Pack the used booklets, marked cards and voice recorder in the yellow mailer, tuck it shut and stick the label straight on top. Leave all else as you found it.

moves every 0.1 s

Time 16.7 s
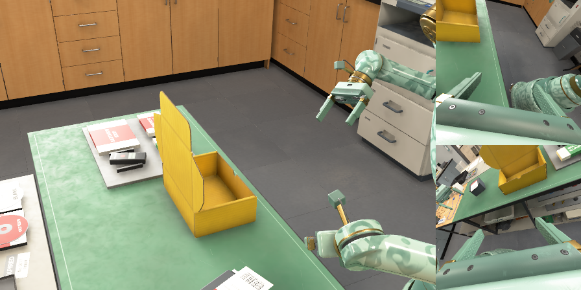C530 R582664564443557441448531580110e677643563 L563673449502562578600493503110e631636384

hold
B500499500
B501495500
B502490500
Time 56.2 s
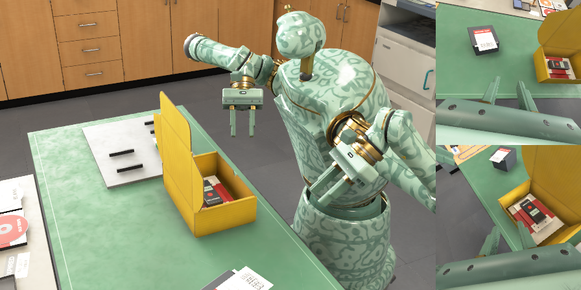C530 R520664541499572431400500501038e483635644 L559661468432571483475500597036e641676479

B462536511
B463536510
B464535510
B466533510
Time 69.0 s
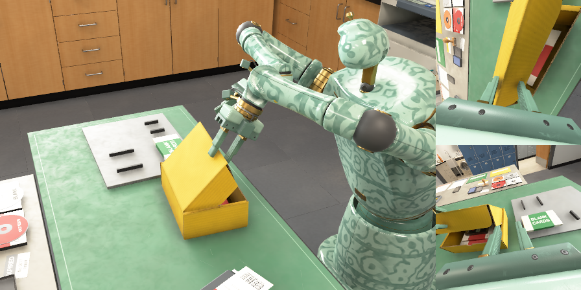C530 R499661574419545464459500591041e526630661 L502666516446581477575558532040e585627483

R479496540502496496500 L516528507491500520500
R475495537503493495510 L514529506491500521500e504513485
R472495534503492495500 L511529505492500521500e499512492
R471494533503491495509 L508522504497500508500
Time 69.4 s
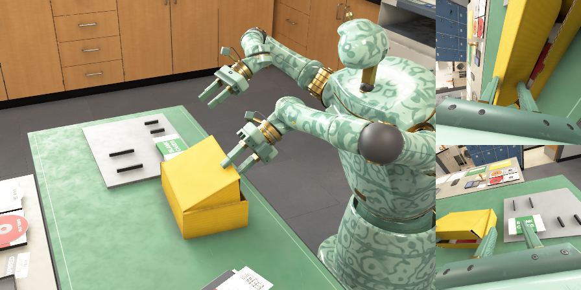C530 R488659589426553457450500586060e533641682 L508677519426559468554581523040e588631477

R471494533503491495500 L505510503507500485500
R477495526502493496500 L505501503513500470494
R489498513501496498500 L506498503515500466500
L509499505513500472524
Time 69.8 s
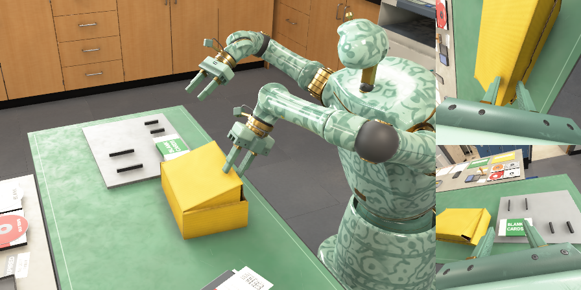C530 R480658598433557452442500582059e538648690 L510678519452585478578553533034e586631479

L513501507509501482500
L513504507505501490538
L508504503502500497500
L504503501
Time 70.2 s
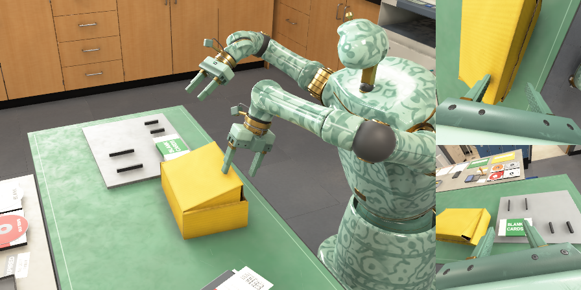C530 R480658598433557453442500582059e538648690 L514680522467594487586535536074e585631480

hold
hold
hold
L502512500498500505500
L503523501496499509500
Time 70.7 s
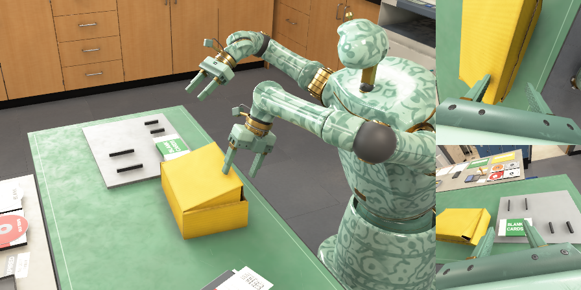C530 R480658598433557453442500582059e538648690 L514680522466593486586537536074e585632479

L502526501495500509500
L501523500496500508500
L501518500498500507500
L500513499498500505500
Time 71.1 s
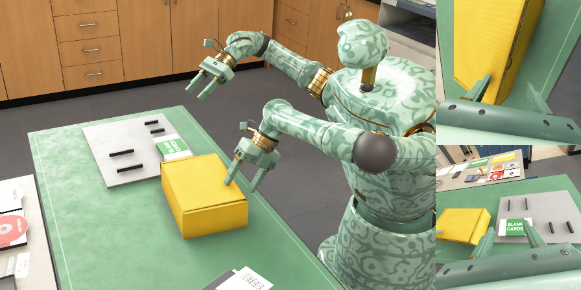C530 R480658598433557453442500582059e538648690 L515691522454587480580550534074e585637476

L500507500
hold
hold
L501504500
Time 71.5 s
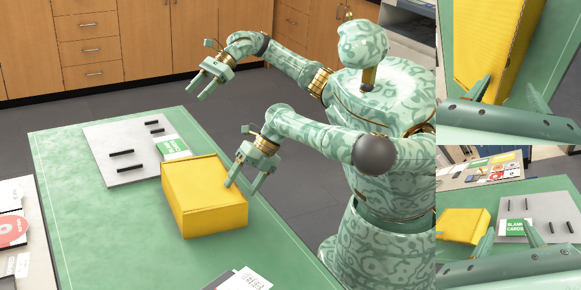C530 R480658598433557453442500582059e538648690 L515693522450584479577554533074e585637476

L501506500
hold
hold
L502492501
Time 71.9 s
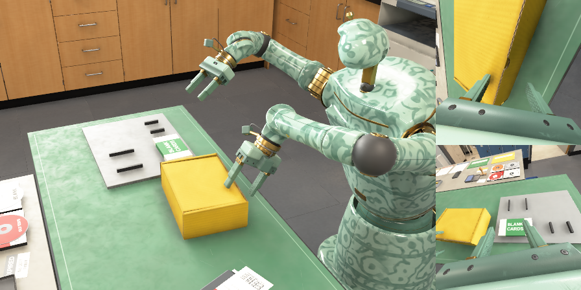C530 R480658598433557453442500582059e538648690 L515693522450584479577555533075e585637476

L503478500
L507468498501499499500
L513468492500498501497
L513479475498497502500
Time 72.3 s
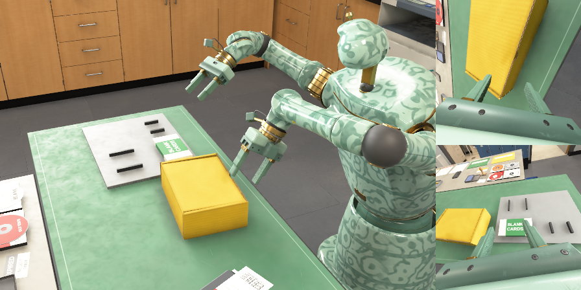C530 R480658598433557453442500582059e538648690 L518681519450584478576555534071e589631475

L511489459497495503496
L510495450497493504500
L509496448497493505497
L508498448497493505500
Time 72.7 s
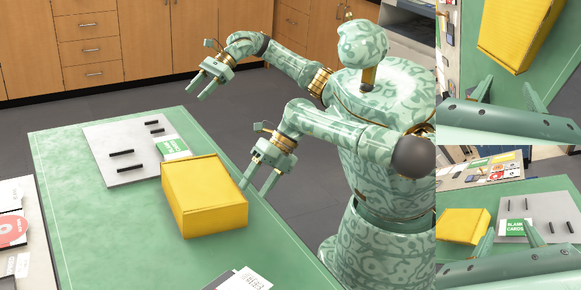C530 R480658598433557453442500582059e538648690 L522679500448580470570560538063e601632465

L507498448497493505497
L505499448496493504500
L503500448496493504496
L501501448496493505500
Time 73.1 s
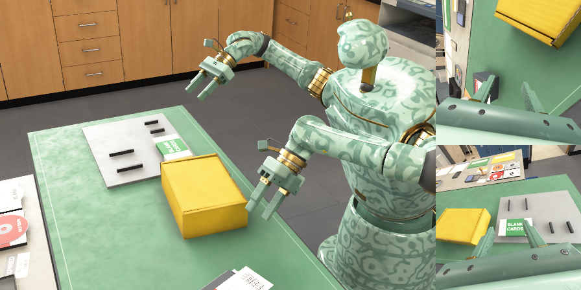C530 R480658598433557453442500582059e538648690 L524679478446575461562567542056e613636457

L500502448496493505497
L498503448496493505500
L498504448497493505497
L498504447497493505500
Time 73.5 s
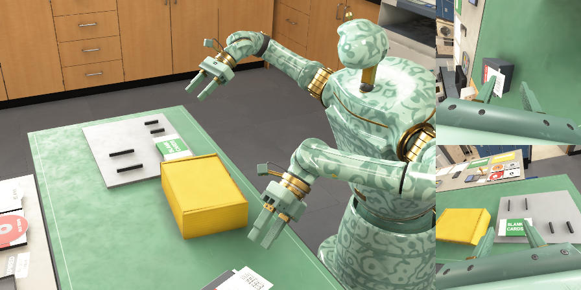C530 R480658598433557453442500582059e538648690 L523681452445568451551573545050e620642452

L498502451496493505500
L499501470
hold
hold
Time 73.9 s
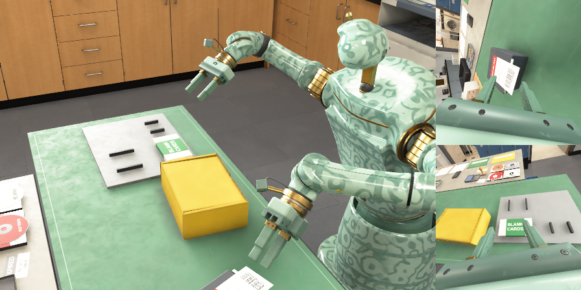C530 R480658598433557453442500582059e538648690 L522681441446565446546576545050e622645451

hold
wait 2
L500499501
L499499501
hold
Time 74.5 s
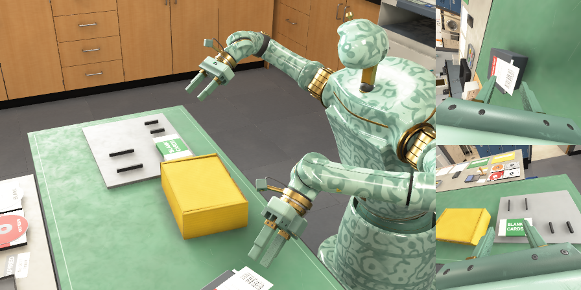C530 R480658598433557453442500582059e538648690 L522681441445564446546576545050e622645451

hold
hold
L499504496500499501500
L496508491
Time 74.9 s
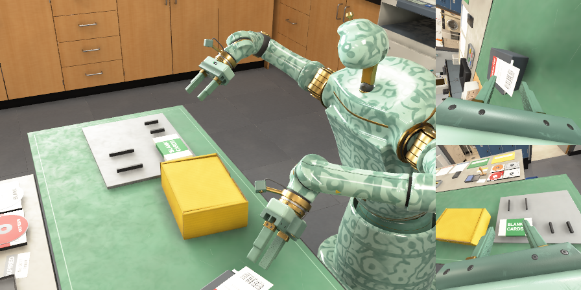C530 R480658598433557453442500582059e538648690 L521683440445564446545577545050e622645451

L493506488500499500500
L492501489
L495499494
hold
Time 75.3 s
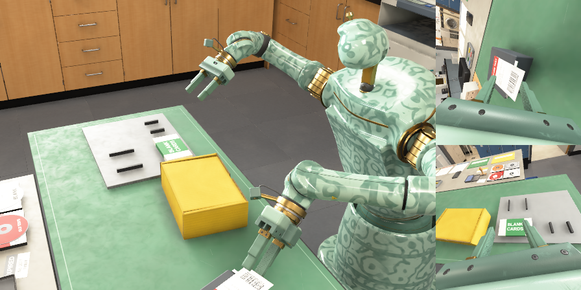C530 R480658598433557453442500582059e538648690 L519684437446565446546576546051e619647451

L499499499500500500460
L499499499500500501460
L498498498499500501461
hold
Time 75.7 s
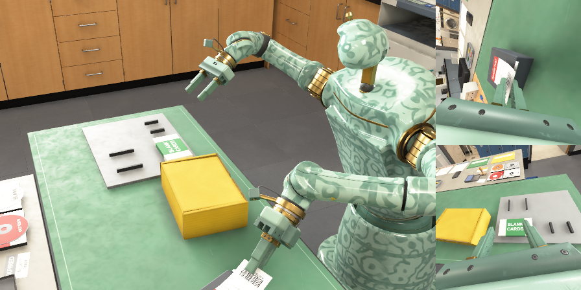C530 R480658598433557453442500582059e538648690 L518684436446565446546576546011e619647451

hold
hold
hold
hold
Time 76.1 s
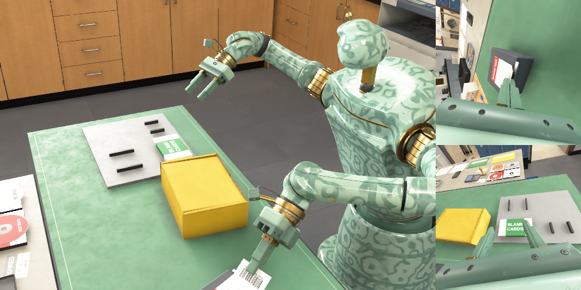C530 R480658598433557453442500582059e538648690 L518684436446564446545576546000e619647451

hold
hold
hold
hold
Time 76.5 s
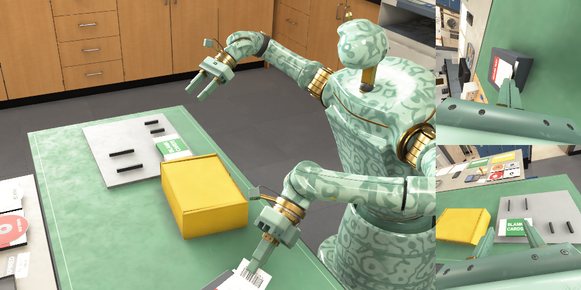C530 R480658598433557453442500582059e538648690 L518684436446565446546576546000e619647451

L499486498
L497473496
L496463496
L495460498
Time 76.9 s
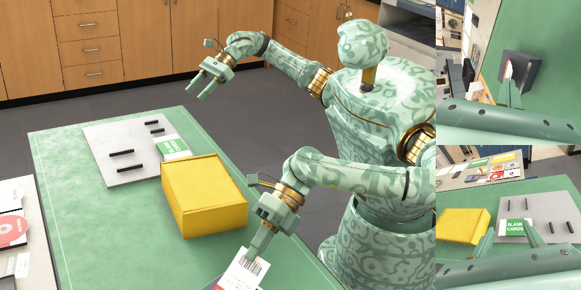C530 R480658598433557453442500582059e538648690 L517672435446565446546576546000e618643452

L493464509500502500500
L491473522500504501500
L488484537500506501500e490486509
L485493549500507500500
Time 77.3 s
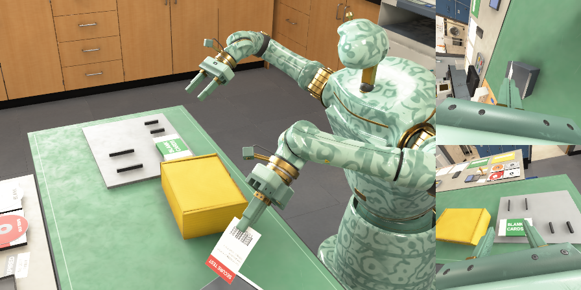C530 R480658598433557453442500582059e538648690 L513663444443564449548577543000e615637456

L484497555499508500500
L484499555500509500500
L484499555500509500500
L484499555500508500500
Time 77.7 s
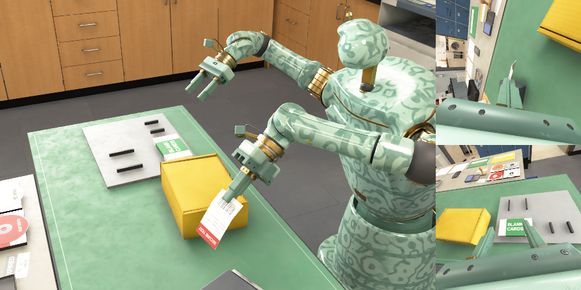C530 R480658598433557453442500582059e538647690 L505662471436564457553577536000e606633461

L484500555500508500500
L484500555500509500500
L484501555500509500500
L484502555501508500500
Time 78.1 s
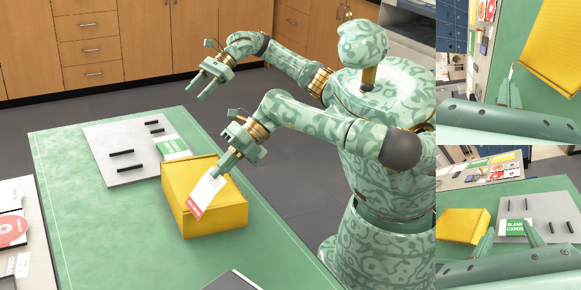C530 R480658598433557453442500582059e538647690 L497663495432564465558576529000e595631470

L485502555501508500500
L485502555500509501500
L485502555500509501500
L486502551500508500500
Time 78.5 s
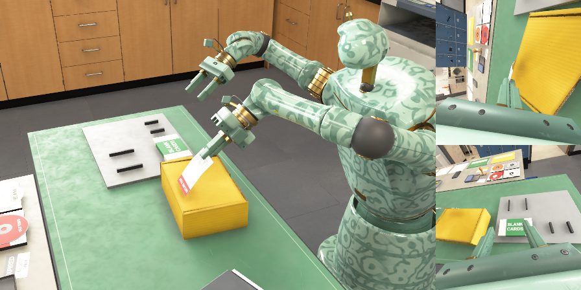C530 R480658598433557453442500582059e538647690 L491664519428564474561576522000e584630481

L492501532500505500500
L498500511
hold
hold
